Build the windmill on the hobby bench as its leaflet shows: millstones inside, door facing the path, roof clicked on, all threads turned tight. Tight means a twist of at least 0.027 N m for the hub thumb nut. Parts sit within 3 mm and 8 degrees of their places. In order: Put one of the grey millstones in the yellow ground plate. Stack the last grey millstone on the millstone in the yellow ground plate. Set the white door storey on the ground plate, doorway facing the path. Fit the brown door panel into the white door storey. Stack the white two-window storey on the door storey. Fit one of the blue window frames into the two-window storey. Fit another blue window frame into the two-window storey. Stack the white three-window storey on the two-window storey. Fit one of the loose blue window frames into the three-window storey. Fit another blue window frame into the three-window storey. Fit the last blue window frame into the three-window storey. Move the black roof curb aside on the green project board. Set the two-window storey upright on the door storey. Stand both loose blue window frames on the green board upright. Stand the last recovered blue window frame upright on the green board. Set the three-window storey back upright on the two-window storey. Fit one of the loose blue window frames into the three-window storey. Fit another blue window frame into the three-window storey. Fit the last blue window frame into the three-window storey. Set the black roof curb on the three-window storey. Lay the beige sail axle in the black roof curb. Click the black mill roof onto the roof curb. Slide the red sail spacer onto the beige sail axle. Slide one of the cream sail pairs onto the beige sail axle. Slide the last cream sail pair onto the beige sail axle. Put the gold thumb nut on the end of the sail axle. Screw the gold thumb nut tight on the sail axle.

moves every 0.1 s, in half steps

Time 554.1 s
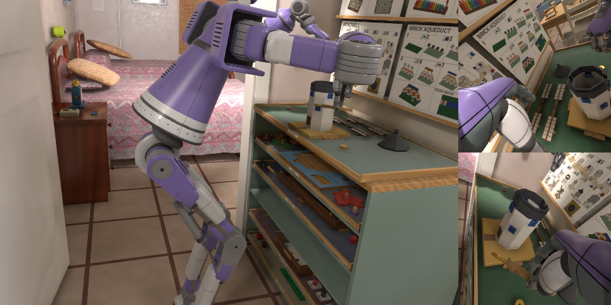C520 R599566567499600500540501592005t515537624i523556626m507556625r490542556e577522469 L596538651500600500412500548096t515511624i524396625m506396625r490460566e521536679

R495434582500466500500e553472574
R496436585500466500500e550470579
R497440589500464500500e546472587
R495444590502462500500
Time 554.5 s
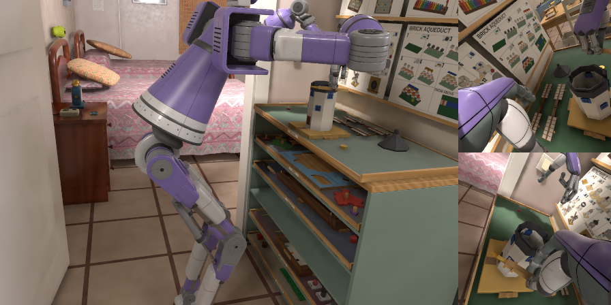C520 R598553584499600499515501599005t515537624i523556626m507556625r490542556e587516485 L596538651500600500412500548096t515511624i524396625m506396625r490460566e521536679

R494448596502460498500
R495456594500458498500
R495472588500458500500
R497490579502460500500
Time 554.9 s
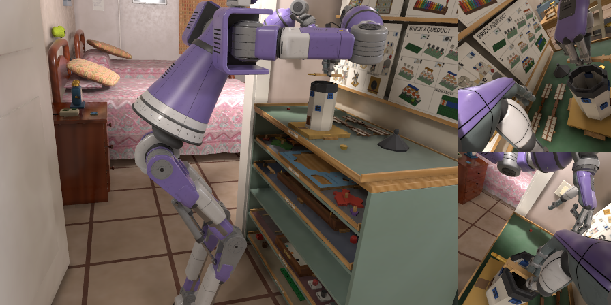C520 R597545604500600499485501599005t515537624i523556626m507556625r490542556e594514507 L596538651500600500412500547096t515511624i524396625m506396625r490460566e521536679

R497518552502468500500
R499534528500478500500
R501528508500488500500
R500512502
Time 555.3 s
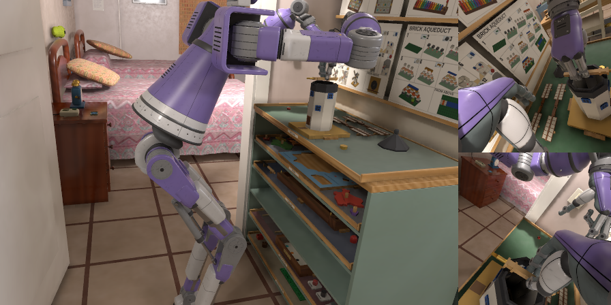C520 R597550609499600499470500596005t515537624i523556626m507556625r490542556e595517517 L597538651500600500412500548096t515511624i524396625m506396625r490460566e521536679

hold
hold
R502504502489502494500e500480514
R501506504479504490500
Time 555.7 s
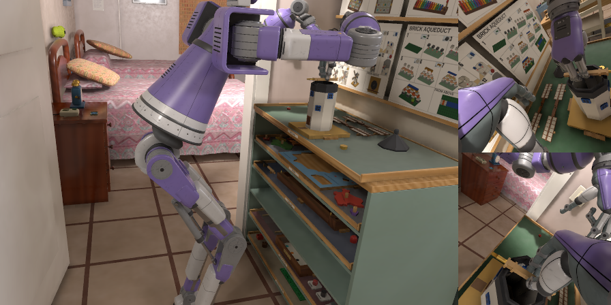C520 R597551609502600495471506596005t515537624i523556626m507556625r490542556e595516517 L597538651500600500412500548096t515511624i524396625m506396625r490460566e521536679

R499506506475504490500
R499508504475504490500 L500500500
R500508502485502493500
R500506502
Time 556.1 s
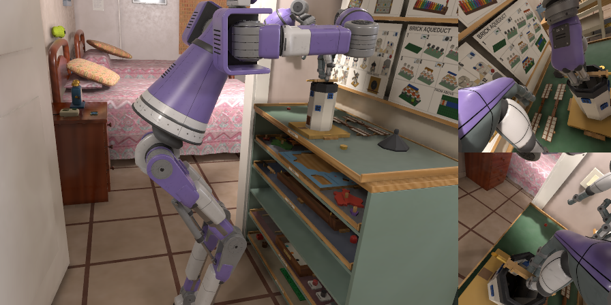C520 R597552610507598481474520594005t515537624i523556626m507556625r490542556e594511524 L596538651500600500412500548096t515511624i524396625m506396625r490460566e521536679

R500506500
hold
R500502502i499489496m498489494r500501500
hold
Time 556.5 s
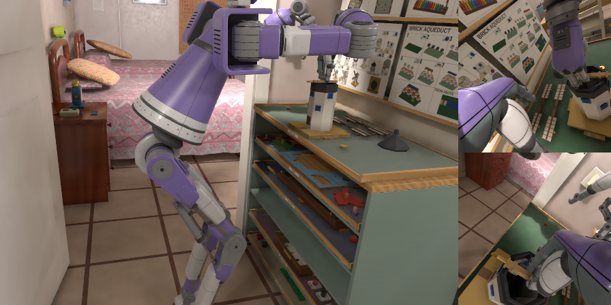C520 R597553610507598481474520594004t515537624i524556626m506556625r490543556e594512525 L597538651500600500412500548096t515511624i524396625m506396625r490460566e521536679

R500502502502500500500
R498500502508500501500
R498500498515500505500
R499500494521500508500i497490496m500490495
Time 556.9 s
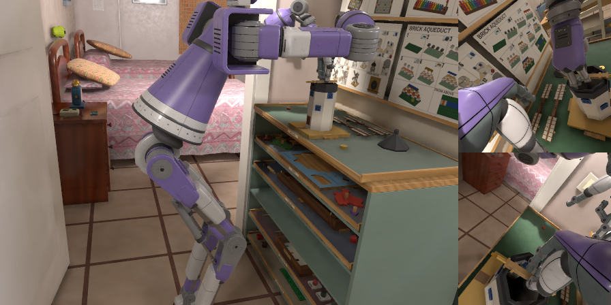C520 R597553610505599488474513596004t515536624i525556626m505556625r490543556e595513522 L597538651500600500412500548096t515511624i524396625m506396625r490460566e521536679

R499502492525500508500
R501504494525500508500e499526455
R501508496515500505500
R500508498506500501500
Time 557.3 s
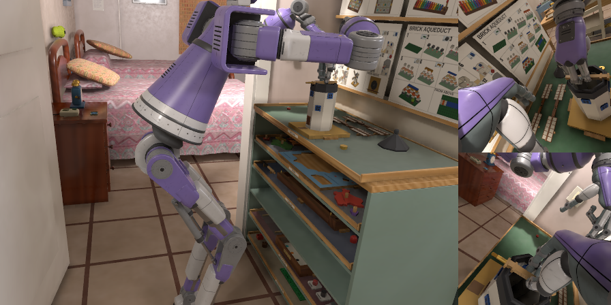C520 R597554609501600502473498596005t515536624i524556626m505556625r490543556e595518514 L597538651500600500412500548096t515511624i524396625m506396625r490460566e521536679

R500508500
hold
hold
hold
R500506500498500502500
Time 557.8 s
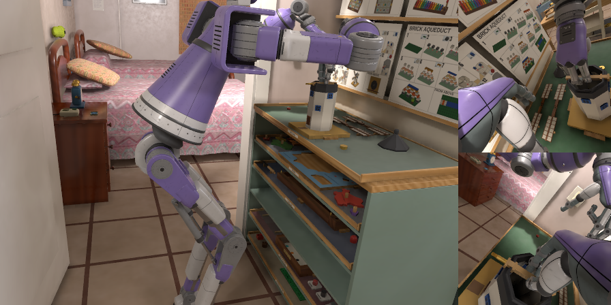C520 R597555609501600502473498596005t515537624i524556626m505556625r490543556e595519514 L597538651500600500412500548096t515511624i524396625m506396625r490460566e521536679

R500510500496500501500
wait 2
R500500500
hold
Rt502517494i498492497m500493497
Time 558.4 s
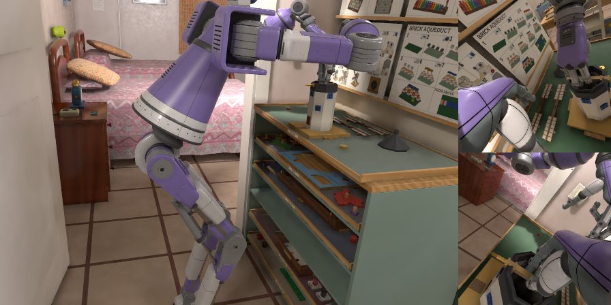C520 R597556609501600500473500596005t515537624i524556626m505556625r490543556e595519515 L597538651500600500412500548096t515511624i524396625m506396625r490460566e521536679

Rt501506498i499497499m500497499
Rt500499500i500501500m500501500
Rt500499500i500501500
R500498500t500498500i500502500m500502500
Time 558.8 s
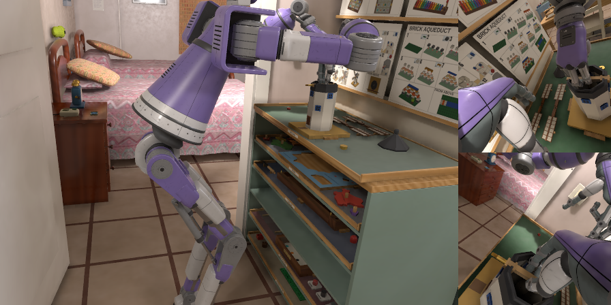C520 R597556609501600500473500596008t515534624i524558626m505558625r490543556e595519515 L597538651500600500412500548096t515511624i524396625m506396625r490460566e521536679

R500480500t500498500i500502500m500502500
R500460500t500496500i500506500m500505500r500499501
R502450500i500505500m500504500r500499505
R511456496500504502500t501498500m501503500r500499505
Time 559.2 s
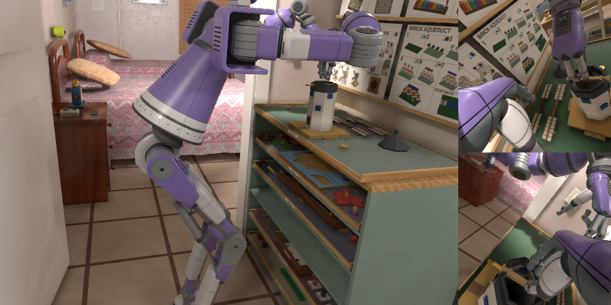C520 R597548609501600501474500596017t514531624i524563626m505562625r490542559e595516515 L596538651500600500412500548096t515511624i524396625m506396625r490460566e521536679

R538472480498514500500i499500500r500499505
R565492462498522500500r500499505
R585514451498528498500r500499504
R594534449498530498500r500499503e496508461
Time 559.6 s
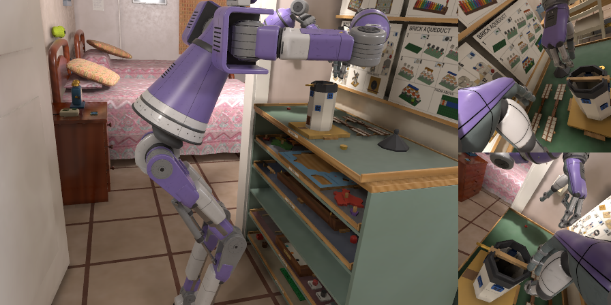C520 R611548601501600499490501599017t515531624i523562626m506563625r490541565e594515510 L597538651500600500412500548096t515511624i524396625m506396625r490460566e521536679

R594552447498530500500e496516463
R590560448500528500500e495522467
R585566451500526500500r500500501
R581566453502526498500
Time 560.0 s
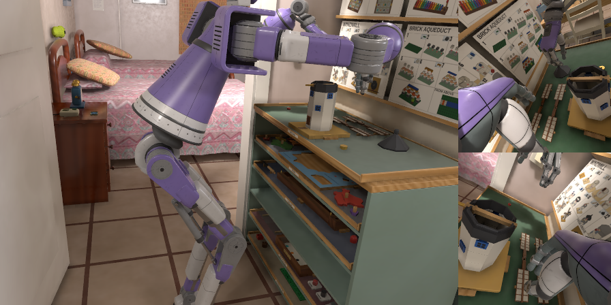C520 R629561590500600499510501600017t515531624i523562626m506563625r490540566e593520504 L597538651500600500412500548096t515511624i524396625m506396625r490460566e521536679

R568564457502526500500
R555552464500522500500
R532530481500514500500
hold
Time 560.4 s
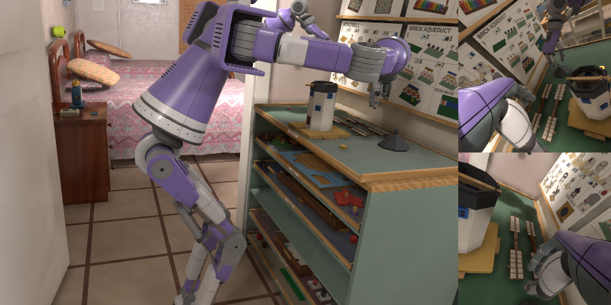C520 R639570584500600500523500597017t515531624i523562626m506563625r490540566e593525501 L597538651500600500412500548096t515511624i524396625m506396625r490460566e521536679

hold
hold
R500500498
R503502496t500498500i500503500m500502500
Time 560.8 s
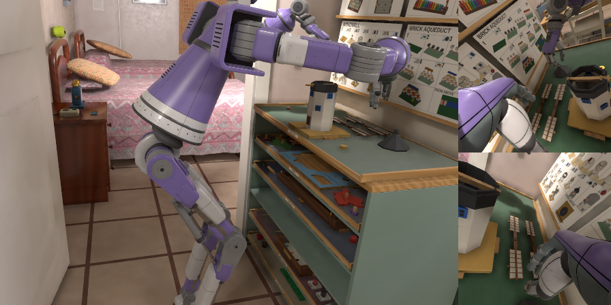C520 R639570584500600500523500597017t515531624i523562626m506563625r490540566e592525501 L597538651500600500412500548096t515511624i524396625m506396625r490460566e521536679

R520506487t500492500i500508500m500508500
R540514476t500491500i500510500m500509500
R559522463
R570526457
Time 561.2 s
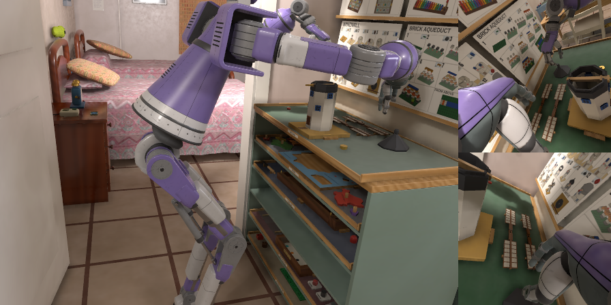C520 R648573578500600500523500597035t515522624i523572626m506572625r490540566e593526503 L597538651500600500412500548096t515511624i524396625m506396625r490460566e521536679

R566530458
R554534466
R534536479
R518536491
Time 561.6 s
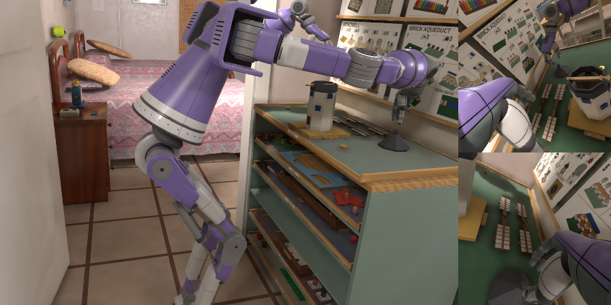C520 R658580572499600500523500597036t515522624i523573626m506572626r490540566e593529509 L597538651500600500412500548096t515511624i524396625m506396625r490460566e521536679

R507524497
hold
hold
hold
R498518498t500506500i500494500m500495500
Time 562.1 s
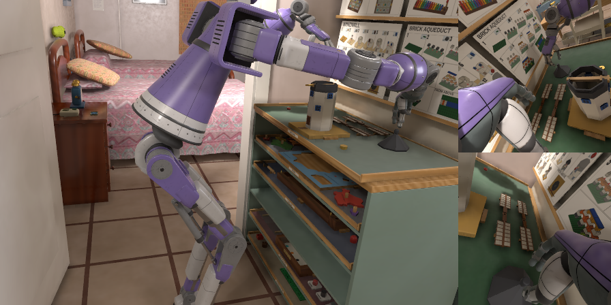C520 R658582572500600500523500597036t515522624i523573626m506572626r490540566e593531510 L597538651500600500412500548096t515511624i524396625m506396625r490460566e521536679

R499534496
R498542498t500502500i500498500m500499500
R500534500t500507499i500496499m500497499r500500499e497510504
R500522500t500501500i500499500m500498500r499500500
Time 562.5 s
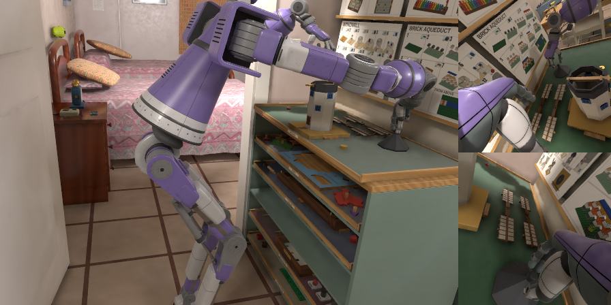C520 R658589571500600500523500597027t515526624i523568626m506569625r490540566e593534511 L597538651500600500412500548096t515511624i524396625m506396625r490460566e521536679

Ri500498500r499500500
Rr500500501
Rr501500500
Rt500502500i500496500m500497500
Rt500505500i500494500m500495500
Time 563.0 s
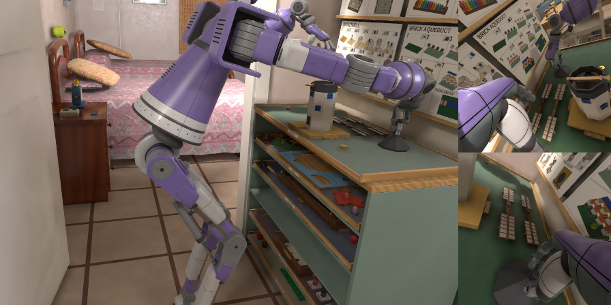C520 R658590571500600500523500597021t515528624i524564626m506565626r490540566e593534511 L597538651500600500412500548096t515511624i524396625m506396625r490460566e521536679

Ri500494500m500494500
Rt500505500i500493500m500494500
Rt500504500i500493500m500494500
Rt500504500i500493499m500499499
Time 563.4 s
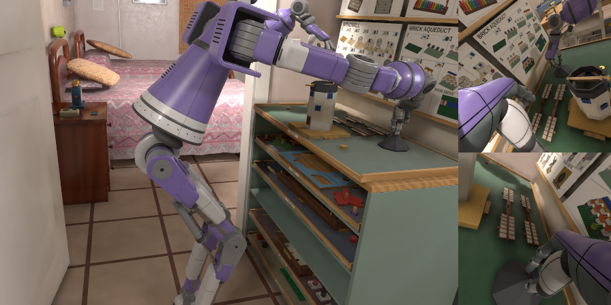C520 R658590572500600500523500597010t515533625i524557626m506559626r490540566e593534511 L597538651500600500412500548096t515511624i524396625m506396625r490460566e521536679

Rt500503499i500497499m500498499
Rt501511496i499495497m500495497r500500498
Rt501515495i498493497m499492497r500500497
hold
R500496500r500500497
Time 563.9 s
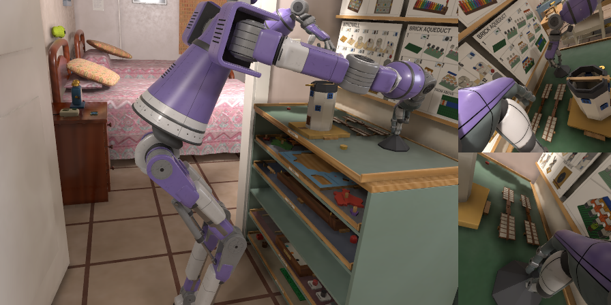C520 R658590571500600500523500597007t515535624i524556625m506558625r490540563e593534511 L597538651500600500412500548096t515511624i524396625m506396625r490460566e521536679

R498476502m500493497r500500497
R495450503
R482424511t502514495i498493497r500500497
R468408521498498500500
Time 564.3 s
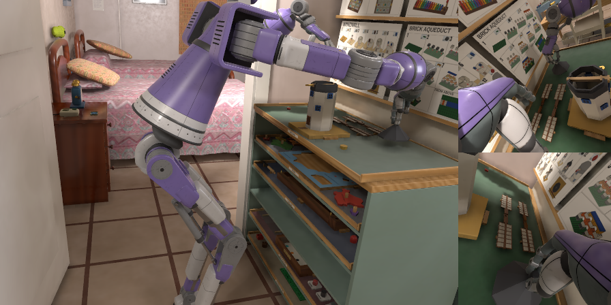C520 R656579573500600500523500597007t515535624i524556625m506558625r490540560e593530508 L597538651500600500412500548096t515511624i524396625m506396625r490460566e521536679

R454404531498496500500t502517494i498491497m500491496r500501497e502452474
R445410536498494502500t502518494m500490496e501454482
R439414539500494502500t502519493i498490496r500501498e500458486
R437420540500494502500r499501498e501464494
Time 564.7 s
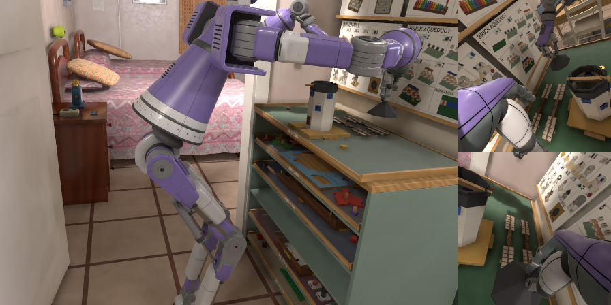C520 R644560581500600498519501598007t515535624i524555625m507558626r490541557e593521503 L597538651500600500412500548096t515511624i524396625m506396625r490460566e521536679

R432422542m499490495e501462496
R428426543498494502500e501460504
R424428544500494502500
R423436546500494502500
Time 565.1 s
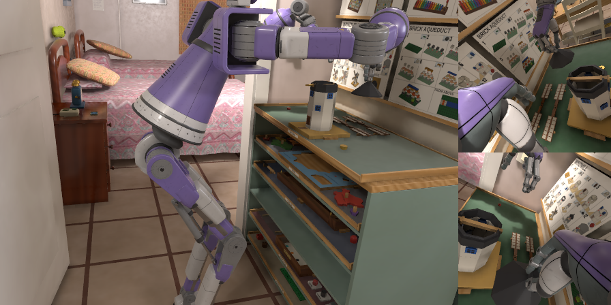C520 R629545590500600498516502599007t515535624i524555625m507558625r489542556e593513503 L597538651500600500412500548096t515511624i524396625m506396625r490460566e521536679

R419440549502494500500
R415446549502494500500
R411454550502494500500
R408464552502494500500e500468526
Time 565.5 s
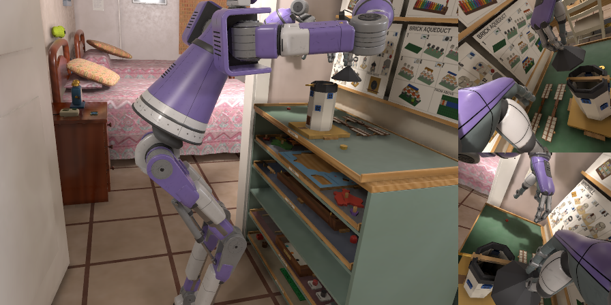C520 R611535600501600499511501599007t515535624i524555625m507558625r489542556e593507507 L597538651500600500412500548096t515511624i524396625m506396625r490460566e521536679

R413480550502494500500
R424500542502494500500
R446522530502494500500
R473534514
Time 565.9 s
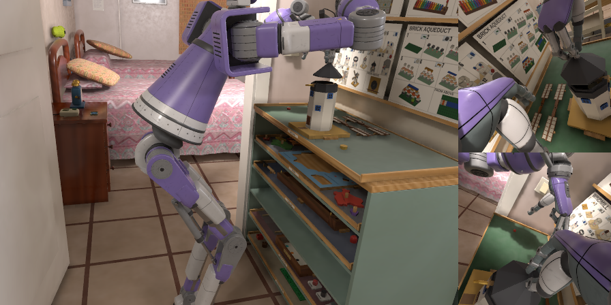C520 R598536608501600500508500600007t515535624i524555625m507558625r489542556e594505512 L596538651500600500412500548096t515511624i524396625m506396625r490460566e521536679

R489528504
hold
hold
hold
R500506502502500500500
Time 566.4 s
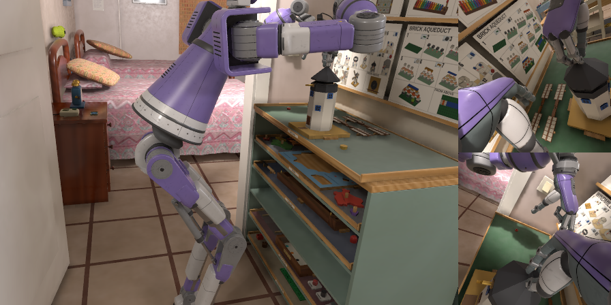C520 R597538608501600500507500600007t515535624i524555625m507558625r489542556e594507512 L597538651500600500412500548096t515511624i524396625m506396625r490460566e521536679

R499514504504500499500
R499514504
R500510502
R500508500
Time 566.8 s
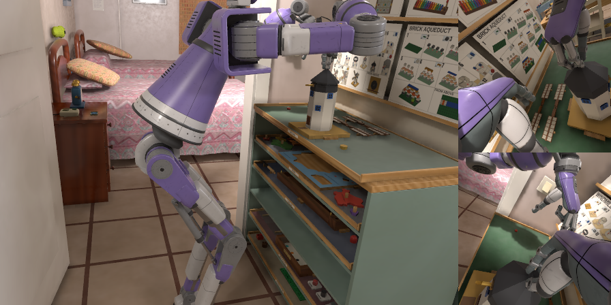C520 R597541609501600502507498600007t515535624i524555625m507558625r489542556e594508512 L597538651500600500412500548096t515511624i524396625m506396625r490460566e521536679

R500508500
hold
hold
R500508500t503523491i498490496m499488494r500501500
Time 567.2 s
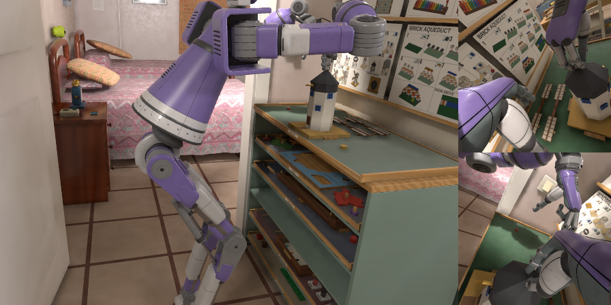C520 R597542609501600502507498600007t515535624i524555625m507558625r489542556e594509511 L596538651500600500412500548096t515511624i524396625m506396625r490460566e521536679

R502516500t503527488i497487495m499486493
R502522498500498500500t504528487
R502528498
R502528500
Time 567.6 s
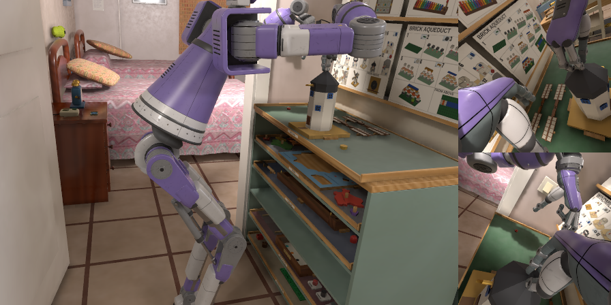C520 R597542609502600503506496600006t516535624i523555625m507557624r489543556e594510511 L596538651500600500412500548096t515511624i524396625m506396625r490460566e521536679

R502526500t503528488i497486494
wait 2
R502518498t503526490i498487495m499488495
R502510498t502524490i498488495m499489495
R502502500t502523491i498489495
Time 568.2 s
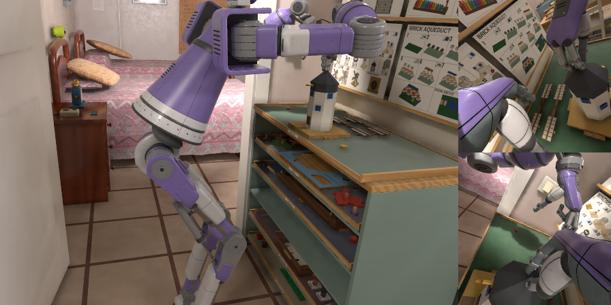C520 R597542609502600503506497600006t515535624i523555625m506557625r489543556e594510511 L596538651500600500412500547096t515511624i524396625m506396625r490460566e521536679

R502496500t502522492i498489496m499490496
R502494500t502521493i498490496
Rt502520493
hold
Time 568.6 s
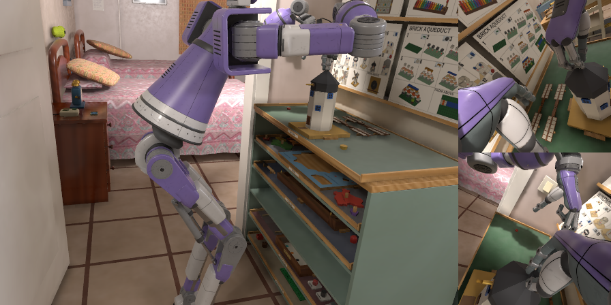C520 R597542609501600502506498600006t515535624i524555626m506558625r489543556e594509512 L597538651500600500412500548096t515511624i524396625m506396625r490460566e521536679

hold
R498500500
R498502500
hold
R500502500
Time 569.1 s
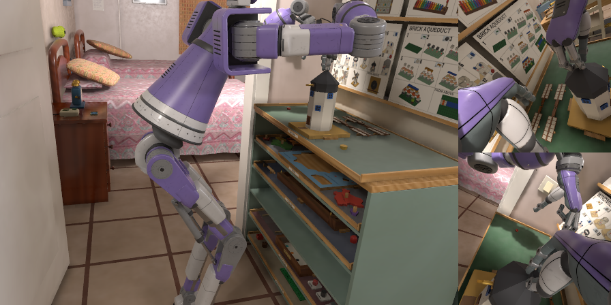C520 R597542609501600502506498600006t515535624i524555625m506558625r489543556e594510511 L597538651500600500412500548096t515511624i524396625m506396625r490460566e521536679

hold
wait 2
Li498499500m500507500
Lt500501500i496499500m499532494
Li493499500m499554472
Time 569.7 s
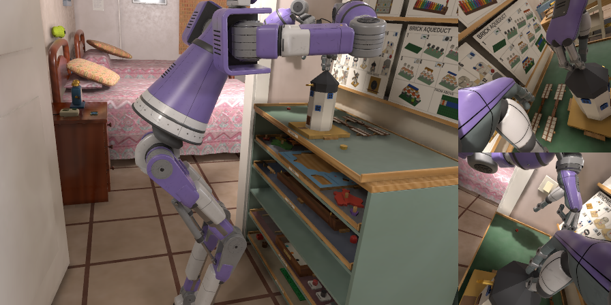C520 R597542609501600502506498600006t515535624i524555625m506557625r489543556e594510511 L597538651500600500412500548091t515511623i521395624m505416623r490460566e521536679

Li493500499m500550455
Lt500501500m502528461
Lm502509478
hold
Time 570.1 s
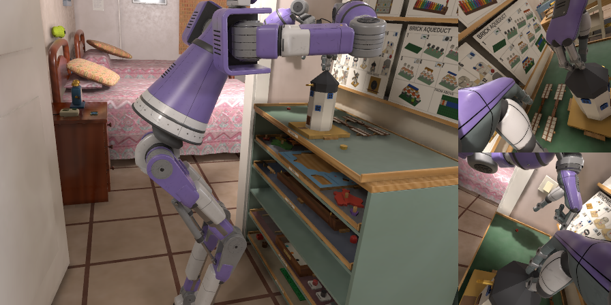C520 R597542609501600502506498600006t515535624i524555625m506557625r489543556e594510511 L597538651500600500412500548069t515512623i515399625m506456579r490460566e521536679

Lm500501494
Rt502519493m500490495 Lm500500496
hold
hold
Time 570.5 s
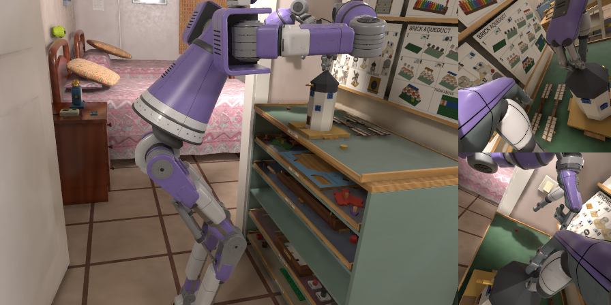C520 R597542609501600502506498600007t515535624i524555625m507557625r489543556e594510511 L597538651500600500412500548069t515512623i515399625m506457575r490460566e521536679

Rt502513496i499493497m499493497 L496514513500482500500t500492501i500503500
R500500500500502500500t500503499i500498499m499498499 L491530531500466500500t500486501i500508500
Rt500499500i500501500m500501500e499490496 L483550552500454500500t500485500i500510500
R500498500500500500500t500499500i499502500m500502500 L479564565500448500500t500488495
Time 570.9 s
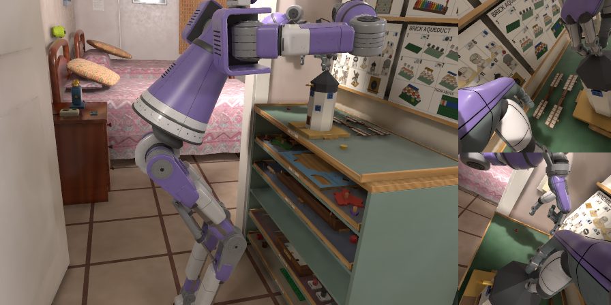C520 R597542609501600502507498600010t515533624i524556626m506559626r489543556e594509511 L594545659500600500403500524050t515498624i515409626m506457574r490460566e514538681

R500482500t500499500i499502500m500502500 L476574573500446500500t500488488i500508491
R500464500t500498500i500503500m500502500 L473578577500448500500t501488484i500511484e420510515
R500454500t500493500i500509500m500506500r500499502 L475574575500452500500t501491487i501510483e429502513
R500454500t500492500i500511500m500508500r500498506 L475578577502450500500t501490492i501509489
